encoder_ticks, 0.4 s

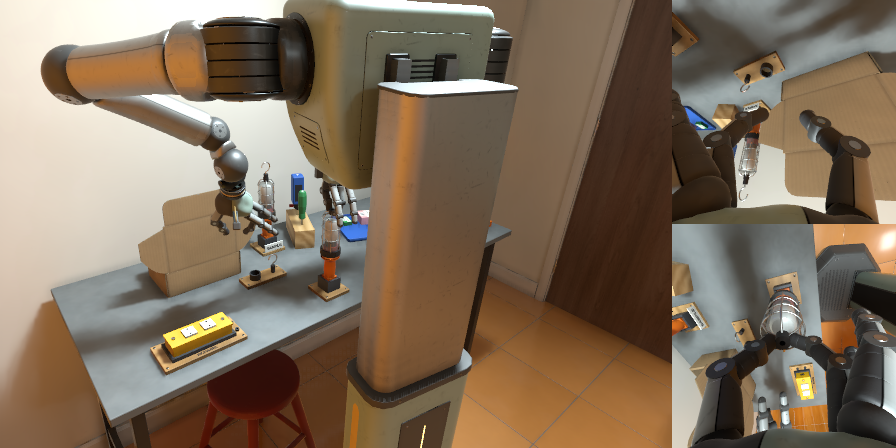R joints 90 28 -113 121 -70 -13 -1, 391 -111 1020, 2 0 -100, -100 -3 -2, 11, tips 0 -17 144, 23 78 145, 0 12 145, -23 78 145. L joints 83 42 -120 121 -44 -42 46, 460 143 977, 40 -13 -91, 33 94 0, 34, tips 0 27 145, 23 -103 129, 0 -25 147, -23 -102 129. Torso joints 929. Camera -589 459 1518, 77 -46 -43, -49 -87 5
3073,2368,759,3421,1255,1905,2035,11,0,-17,144,23,78,145,0,12,145,-23,78,145,2989,2527,681,3429,1552,1571,2572,34,0,27,145,23,-103,129,0,-25,147,-23,-102,129,929

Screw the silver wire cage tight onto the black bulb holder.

3066,2359,767,3412,1241,1909,2663,1,0,1,136,23,77,145,0,-15,131,-23,78,145,2990,2527,683,3430,1549,1571,2574,34,0,27,145,23,-103,129,0,-25,147,-23,-103,129,929
